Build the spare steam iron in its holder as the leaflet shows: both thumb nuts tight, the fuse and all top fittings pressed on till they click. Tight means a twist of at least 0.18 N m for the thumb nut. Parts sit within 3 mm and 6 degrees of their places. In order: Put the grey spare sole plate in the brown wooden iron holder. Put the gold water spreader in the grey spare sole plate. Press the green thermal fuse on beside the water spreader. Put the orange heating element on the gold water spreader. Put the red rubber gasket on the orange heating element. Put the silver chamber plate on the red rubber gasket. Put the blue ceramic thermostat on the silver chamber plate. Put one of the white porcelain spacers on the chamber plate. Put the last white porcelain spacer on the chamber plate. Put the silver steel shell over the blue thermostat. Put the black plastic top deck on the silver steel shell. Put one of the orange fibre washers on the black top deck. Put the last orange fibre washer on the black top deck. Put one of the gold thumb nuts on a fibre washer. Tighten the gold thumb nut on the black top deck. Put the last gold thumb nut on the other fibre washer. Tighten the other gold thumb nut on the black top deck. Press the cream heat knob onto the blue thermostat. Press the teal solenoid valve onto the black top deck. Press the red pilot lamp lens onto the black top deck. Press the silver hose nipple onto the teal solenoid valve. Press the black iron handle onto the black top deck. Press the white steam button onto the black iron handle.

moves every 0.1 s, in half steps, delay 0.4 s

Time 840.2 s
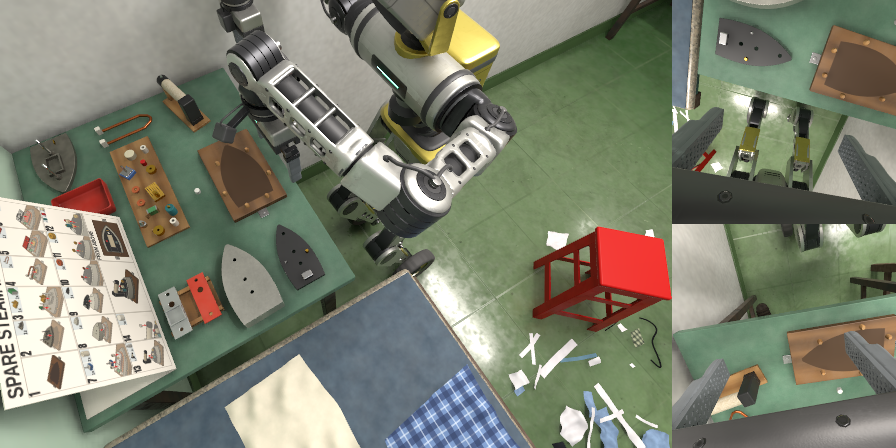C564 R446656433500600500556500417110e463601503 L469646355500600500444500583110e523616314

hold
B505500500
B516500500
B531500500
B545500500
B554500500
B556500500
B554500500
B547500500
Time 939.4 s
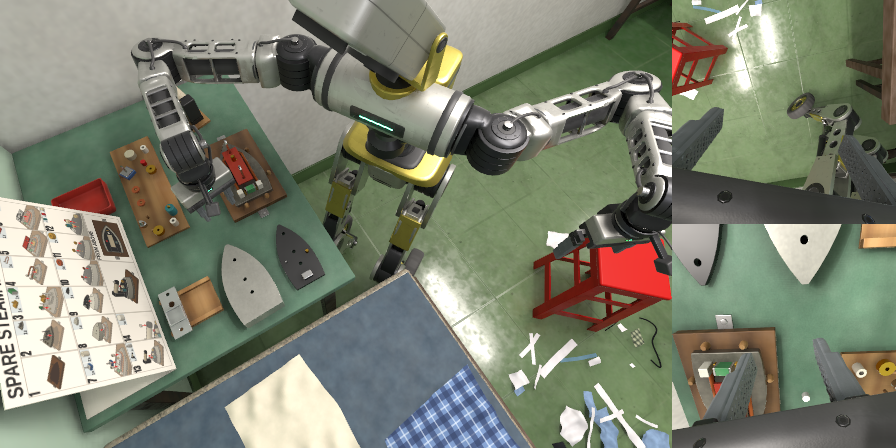C564 R428689346500600501425501434055e400644414 L623681321500600500401500490110e641644388

R454516395499510501500
R455516397497510500500
R459514407497510500500
R464510421499508501500
R474506440499506501500
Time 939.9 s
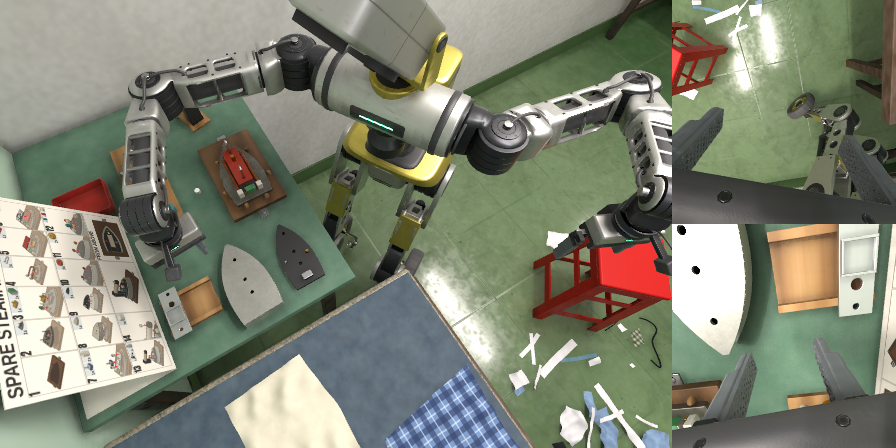C564 R415693318500600501419501442055e404644391 L623681321500600500401500490110e641644388

R483504461497504503500
R491502481
hold
R499498499
hold
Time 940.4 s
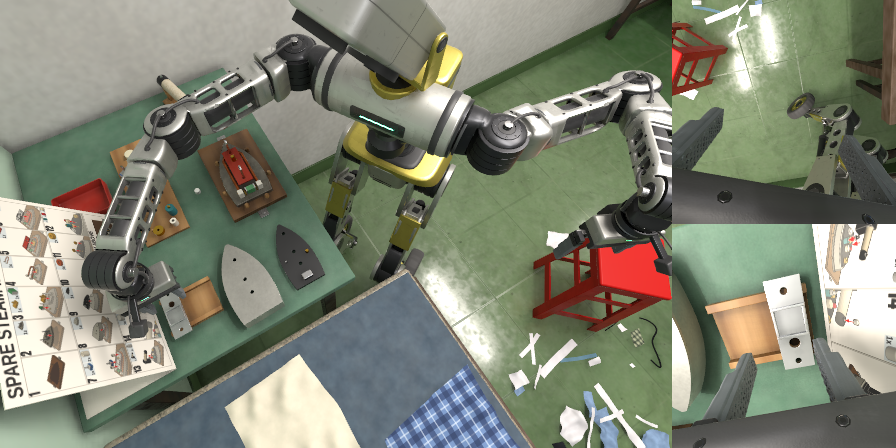C564 R406697297501600501414501448055e416645369 L623681321500600500401500490110e641644388

R500502500
R499516499
R499532499
R501548499
R500556500
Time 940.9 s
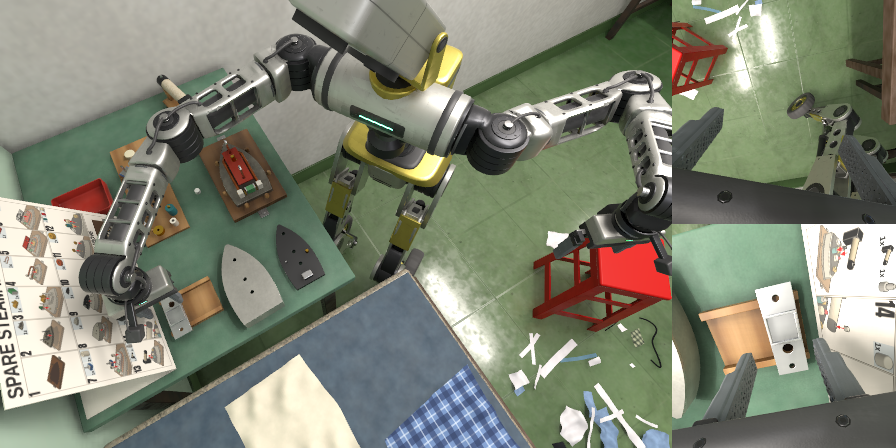C564 R406697295499600500414500449055e418645366 L623681321500600500401500490110e641644388

R500548500
R500532500
R500514500
hold
R500500500
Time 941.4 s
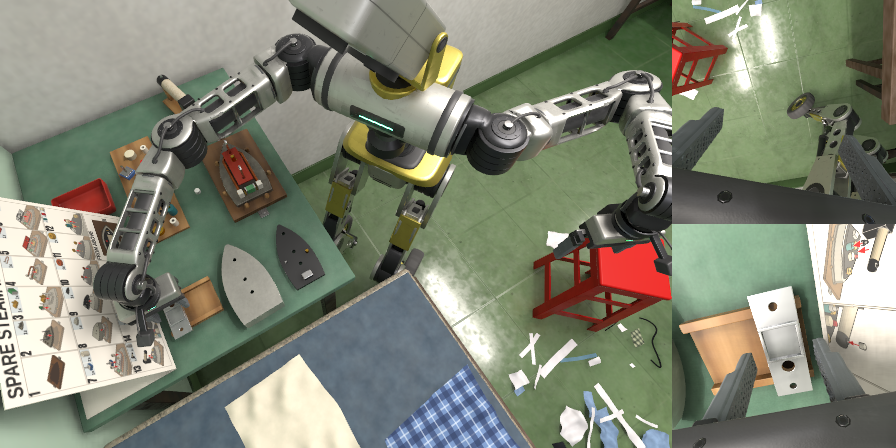C564 R405706295500600500414500449055e419650366 L623681321500600500401500490110e641644388

hold
R500500500500502500460
R500500500500502500460
R500500500500500500461
hold
R500498500
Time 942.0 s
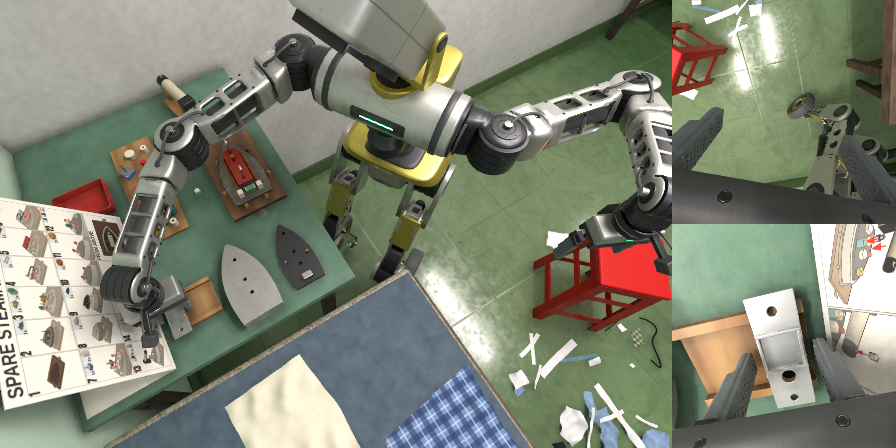C564 R405711295500600500414500449052e419652366 L623681321500600500401500490110e641644388

R500488500
R500472500
R500448500
R500430500
R500420500
R500420500
R501436499
